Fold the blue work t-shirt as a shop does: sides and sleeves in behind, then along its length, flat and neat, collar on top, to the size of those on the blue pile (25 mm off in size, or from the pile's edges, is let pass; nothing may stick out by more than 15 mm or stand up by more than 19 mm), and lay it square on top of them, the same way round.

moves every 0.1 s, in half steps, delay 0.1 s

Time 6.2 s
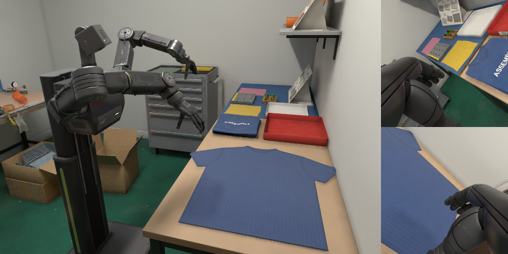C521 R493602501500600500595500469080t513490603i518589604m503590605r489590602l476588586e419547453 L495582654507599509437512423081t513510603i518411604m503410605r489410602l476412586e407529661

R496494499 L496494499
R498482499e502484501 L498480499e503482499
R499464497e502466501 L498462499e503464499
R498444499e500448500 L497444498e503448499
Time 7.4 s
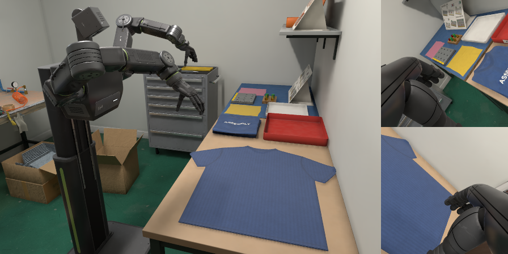C521 R493583501500600500595500469080t513490603i518589604m503590605r489590602l476588586e419528453 L495563654507599509437512423081t513510603i518411604m503410605r489410602l476412586e407511661

L496496499
hold
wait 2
L497498498
L501506498500502500500
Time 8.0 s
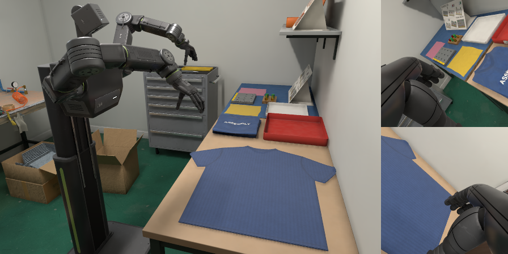C521 R493582501500600500595500469080t513490603i518589604m503590605r489590602l476588586e419527453 L495562655507599509437512423081t513510603i518411604m503410605r489410602l476412586e407509661

L507522500501508503500e517516514
L519546500500516507500e531536530
L528576497498524511500e546560542
L539606492498532513500e560582551
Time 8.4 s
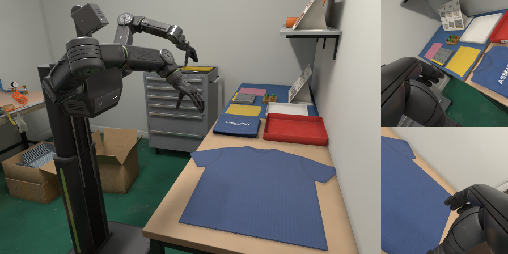C521 R493582501500600500595500469080t513490603i518589604m503590605r489590602l476588586e419527453 L496565655506599509434511426081t513510603i518411604m503410605r489410602l476412586e408511663

L545634479497540515500e571608556
L549658463496548517500e582632554
L545678439496554517500e587654545
L539694411496560514500e589674532
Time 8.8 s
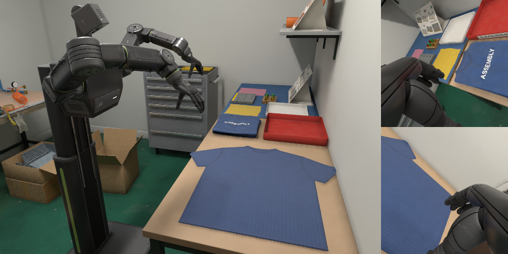C521 R493582501500600500595500469080t513490603i518589604m503590605r489590602l476588586e419527453 L504585652499600507420503441081t513510603i518411604m503410605r489410602l476412586e419527672

L529700383495566511500e587688514
L518698356495568508500
L504688333494570506500
L491670317493568500500
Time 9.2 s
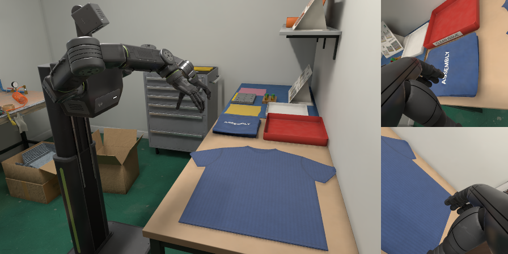C521 R493582502500600500595500469080t513490603i518589604m503590605r489590602l476588586e419526453 L510617636493600506404495472081t513510603i518411604m503410605r489410602l476412586e433555676

L477646310491564496500
L467618313490558493500
L463592327491552492500
L465566350491544492500
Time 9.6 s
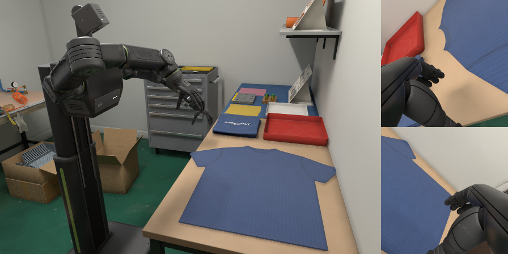C521 R493582501500600500595500469080t513490603i518589604m503590605r489590602l476588586e419526453 L508643607494600504401494508081t513510603i518411604m503410605r489410602l476412586e442584667

L468546381493534493500
L476526417494522494500
L483512453
L493504478
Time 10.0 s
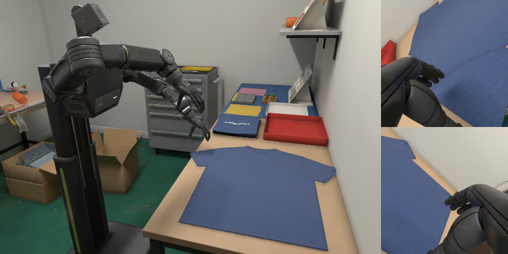C521 R493582501500600500595500469080t513490603i518589604m503590605r489590602l476588586e419526453 L503652585499600501404499529081t513510603i518411604m503410605r489410602l476412586e444599658

L497500493498502499500
hold
hold
hold
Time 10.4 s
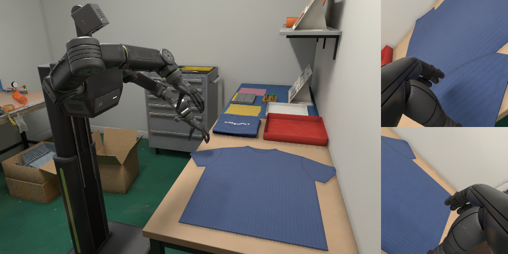C521 R493582501500600500595500469080t513490603i518589604m503590605r489590602l476588586e419526453 L502653583500600500405500532081t513510603i518411604m503410605r489410602l476412586e444600657

hold
hold
L497498501
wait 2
R496500499
R495504511509502501500
R492514533530506505500
R489524567557512511500e513532492
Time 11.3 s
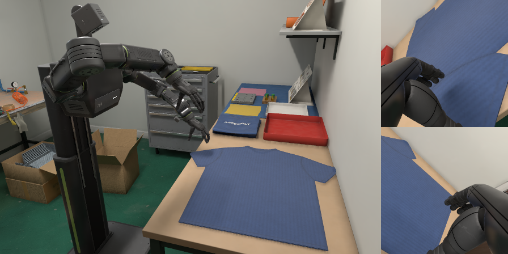C521 R493583502500600501595501469080t513490603i518589604m503590605r489590602l476588586e419527453 L502653583500600500405500532081t513510603i518411604m503410605r489410602l476412586e444600657

R485530603589524521500e516550487
R483520632621536531500e518566483
R485494653652554545500e519586479
R498456652679572563500e515604474
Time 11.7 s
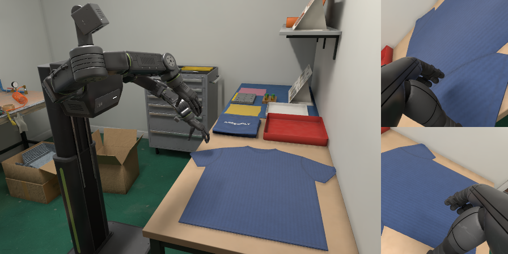C521 R491587517493591542590524464080t513490603i518589604m503590605r489590602l476588586e421533451 L502653583500600500405500532081t513510603i518411604m503410605r489410602l476412586e444600657

R521416624699590583500e510622473
R557388566714604607500e502632475
R597384487727612628500
R630416397737618646500
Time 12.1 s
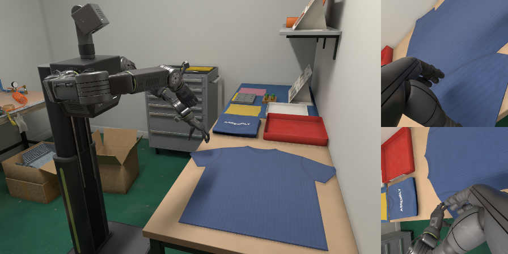C521 R494574542508506600553585491080t513490603i518589604m503590605r489590602l476588586e423550448 L502653583500600500405500532081t513510603i518411604m503410605r489410602l476412586e444600657

R647480312743620658500
R635570247746622662500
R599664215743624658500
R539744219736628648500
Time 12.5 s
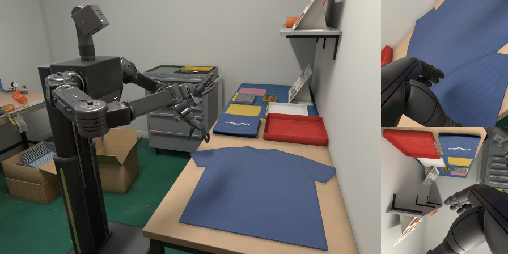C521 R519564517585453521508552585080t513490603i518589604m503590605r489590602l476588586e419573444 L502653583500600500405500532081t513510603i518411604m503410605r489410602l476412586e444601657

R472792252719630637500
R411808298699632624500
R367792346673632609500e423578504
R350748387645626593500e430560504
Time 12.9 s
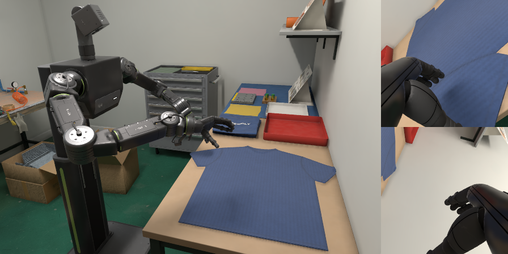C521 R521609472571554455567466566080t513490603i518589604m503590605r489590602l476588586e407593443 L502653583500600500405500532081t513510603i518411604m503410605r489410602l476412586e444601657

R356694420612612574500
R380640443582592557500
R410594462556568539500
R442554479534544525500
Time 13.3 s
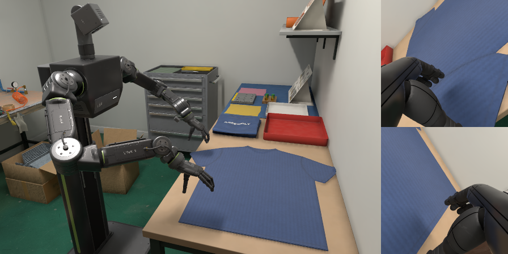C521 R497646457513598486598486488080t513490603i518589604m503590605r489590602l476588586e396601443 L502653583500600500405500532081t513510603i518411604m503410605r489410602l476412586e444600657

R469526492
hold
hold
hold
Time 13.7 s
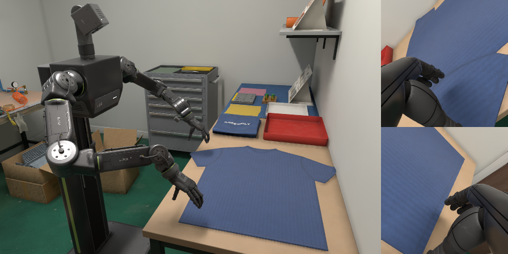C521 R489653455501600500595499469080t513490603i518589604m503590605r489590602l476588586e393603444 L502653583500600500405500532081t513510603i518411604m503410605r489410602l476412586e444600657

R498498499
hold
Rt500501500r500498500l500499501 L499500502t500499500r500502500l500501501
R497504501t500506502i500497501m500498500 L499504502t500494502i500503501m500502500
R499508502t500502501m500497500r500498500l500498501 L501508503t500498501m500503500r500502500l500502501
R499514502t500507502m500499500r500498500l500498501 L501512503t500493502m500501500r500503500l500502501
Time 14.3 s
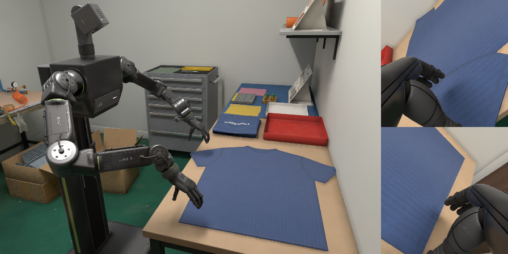C521 R489653455500600500595500469080t513492604i518588605m503589605r490588602l476587586e393603444 L502653583500600500405500532081t513507604i518412605m503411605r490412602l476413586e444600657

R500516500t500514502i500495501m500497500r500495500l500497502 L501516503t500486502i500505501m500503500r500505500l500503502
R500518500t500503500i500496500m500495500l500499501 L501518503t500497500i500504500m500505500l500501501
R502520501t500504501i500497501m500497500r500495500l500497502 L501520503t500494501i500504501m500503500r500504500l500504502
R502520501t500514500i500491501m500494500r500496500l500496502 L501522503t500505498i500500499m500502500l500501500
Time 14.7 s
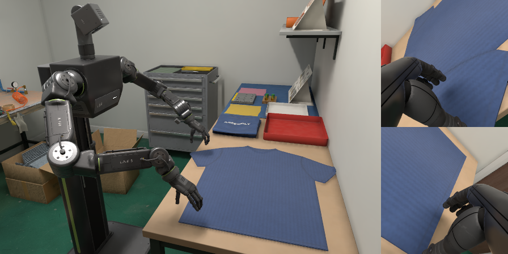C521 R489656455500600500595500469070t513501606i518582606m503584605r490583602l476584588e394604444 L503656583500600500405500532070t513499606i518418606m503416605r490417602l476416588e444601657

R502522501t500500499i500497500r500495500 L501524503t500501499i500503500m500505500r500505500l500503501
R502522501t500496498i500500499m500495500r500495500l501497502 L502524504r500505500l500501500
R502524501t500493498i500500499m500495500r500495500l501496502 L502524504t500497500i500504500m500505500r500505500l500505502
R502524501t500500499m500495500r500495500 L502524504t500496500i500504500m500505500r500505500l501506503
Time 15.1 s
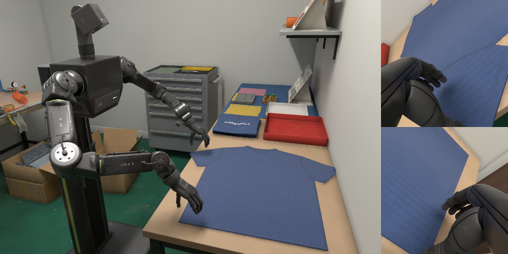C521 R490660455500600500595500469064t513502605i518579606m503579605r490577602l477580590e394605446 L504660584500600500405500532067t513500605i518421606m503421605r490422602l476419589e443603656

R500524500t500503500i500494500m500495500r500495500l500497501 L502524504t500493500i500506500m500505500r500505500l501508503
R500524500t500505500i500497500m500495500r500495500l500495501 L502522501t500497500i500504500m500505500r500505500
R500522500t500505500i500495500m500495500r500495500l500495500 L502522501t500497500i500504500m500505500r500505500l500506500
R500520500m500495500r500496500l499497500 L501520503t500497500i500504500m500505500r500505500
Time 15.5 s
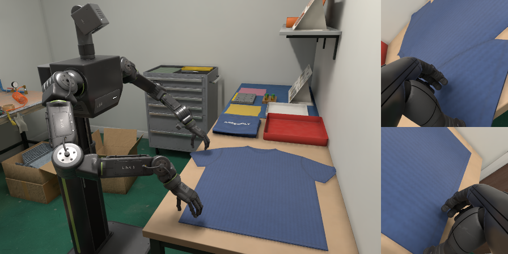C521 R491664455500600500595500469055t513505605i518574606m504573605r490571602l478572592e395607447 L504664584500600500405500532056t513495605i518426606m504426605r490428602l477427592e443604655

R500518500t500504500i500494500m500495500r500496500l499500499 L502518504i500504500m500505500r500505500l500503500
R501516503500500500500t500504500i500497500m500495500r500497500l499502498 L502516504t500497500i500504500m500505500l500502500
R501514503t500504500i500497500m500497500 L501514503t500497500i500504500m500504500
Rt500503500m500499500l500499498 Lt500496500i500504500
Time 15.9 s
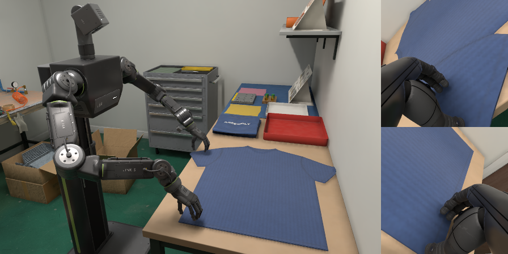C521 R491667455500600500595500469045t513510605i517569606m504567605r490567602l477569593e395608448 L505667585500600500405500532047t513492605i517431606m504432605r490433602l477432592e442605654

Rt501514498i500492499m500496499 Lt500496500
Rt500503500i500499500m500499500 Lt500495500i500503500m500502500
Rt500511498i500494499m500497499 Lt500488498i500507499m500504499
Rt499494501i500502500m500502501 Lt500498500i500501500m500501500
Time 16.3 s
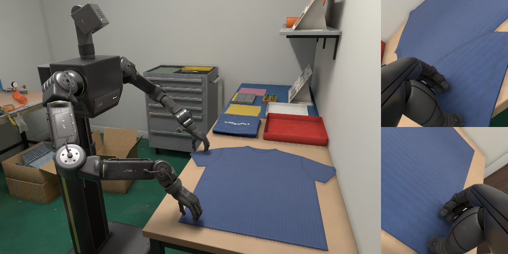C521 R491668455500600500595500469034t513518604i517565605m504564605r490566602l477568591e396609449 L505668585500600500405500532039t513487605i517435606m504435605r490434602l477432592e442606654

R498498499i500501500 Lt500502500i500498500m500499500
hold
hold
R496496499 Lm500499500
Lt500501500
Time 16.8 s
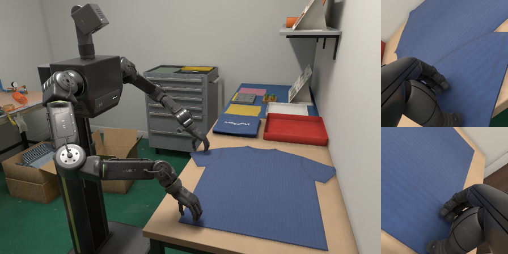C521 R491668455500600500595500468040t512513605i518565605m504566606r490566602l477568591e396609449 L505668585500600500405500532038t513486605i517435605m504435605r490434602l477432592e442606654

hold
hold
hold
R500504500 L498504499
R498510499 L498510499
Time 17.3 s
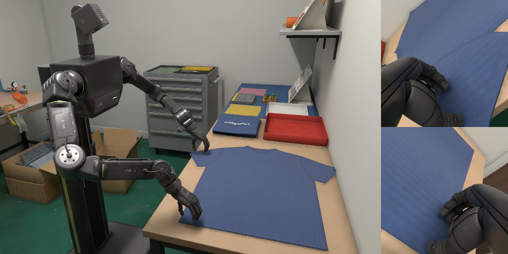C521 R491668455500600500595500468040t512513605i518565605m504566606r490566602l477568591e395609449 L505668585500600500405500532040t513487605i517435605m504434605r490434602l477432592e442606654

R498518499 L497516501
R497520501 L497520501
R499518502 L499518502
R499514502 L499512502
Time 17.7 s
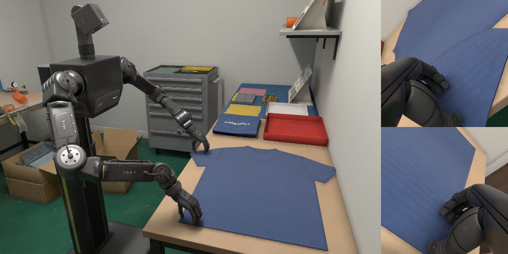C521 R491671455500600500595500468040t512513605i518565605m504566606r490566602l477568591e396609449 L505671585500600500405500532040t513487605i517435605m504434605r490434602l477432592e442607653

R497510501 L499508502
hold
R497506501 L500506500
Ri500501500 L500504500i500499500
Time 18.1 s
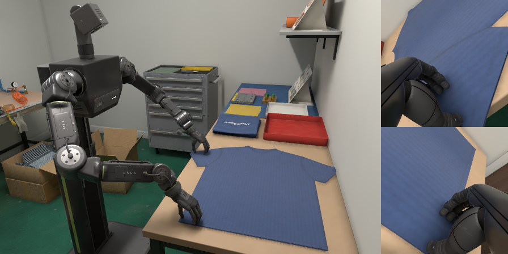C521 R491671455501600500595499469040t512513605i517565605m503566605r490566602l477568591e396610450 L505671585500600500405500532040t513487604i518435605m504435605r490434602l477432592e442607653

hold
Rt501500499
L497504501m499499501
hold
Lt499500500
hold
Rt500500501i501501500
Rm500501500 Lm500499501
Li501498500
hold
R499504502r500497500l500497500 Li500499500m500500501r500503500l500503500
Rt500508499i500496500m500498500r500494500l500494500 Lt501492499i500504500m500502500r500507500l500506500
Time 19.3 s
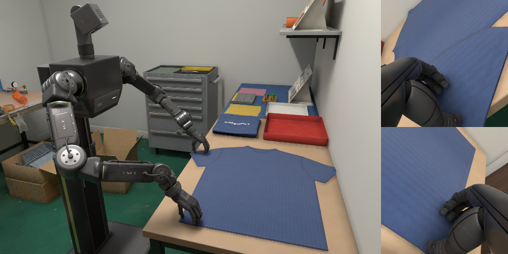C521 R491671455501600500595499468040t513513605i518566605m504566605r490566602l477568591e396610450 L505671585500600500405500532040t512487604i518434605m503435605r490434602l477432592e442607653

Rt501516497i499492499m500496499 Lt501485497i500508499m500504499r500506500
R499506502t501520495i499490498m500495499 Lt502480496i500511499m500506499l500504500
Rt501518495i500489498m500494499r500496500l500497500 Lt501482496i499511498m500507499r500503500l500503500
Rt500509498m500495500r500496500l500496500 Lt501490498r500504500l500504500
